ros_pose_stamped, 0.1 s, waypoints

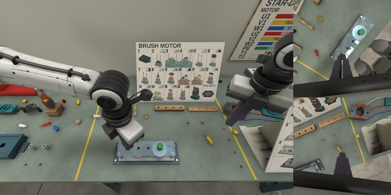R 378 -290 153, 0 0 -100, -50 -87 0, 0. L 321 67 101, -1 0 -100, -71 -71 0, 5. Base. Head 0 48. Camera 149 0 532, 67 0 -74, 0 -100 0
right_pose: {position: {x: 0.3784, y: -0.2897, z: 0.1526}, orientation: {x: 0.966, y: -0.259, z: 0.000, w: 0.001}}
right_gripper: {position: 0.0000}
left_pose: {position: {x: 0.3213, y: 0.0674, z: 0.1006}, orientation: {x: 0.924, y: -0.383, z: -0.004, w: 0.001}}
left_gripper: {position: 0.0050}
base: {forward: 0.0000, left: 0.0000, turn_left: 0.000}
head: {pan: 0.000, tilt: 0.839}

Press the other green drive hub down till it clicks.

right_pose: {position: {x: 0.3785, y: -0.2896, z: 0.1527}, orientation: {x: 0.964, y: -0.265, z: 0.003, w: -0.002}}
left_pose: {position: {x: 0.3221, y: 0.0670, z: 0.1005}, orientation: {x: 0.924, y: -0.382, z: -0.010, w: -0.004}}
left_gripper: {position: 0.0000}
head: {pan: -0.010, tilt: 0.834}
